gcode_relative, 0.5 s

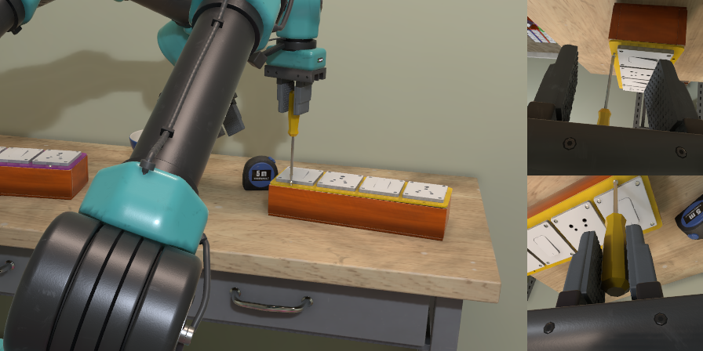R 764 20 214, 0 0 -100, 4 100 0, 20. L 761 163 147, -4 -53 -85, 100 -2 -4, 57. Camera -400 -595 506, 82 48 -31, 51 -86 3

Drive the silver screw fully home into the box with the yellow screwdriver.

T1 G91 G1 X0.8 Y-0.7 Z6.4 A-0.1 B0.2 C37.4 S0.0
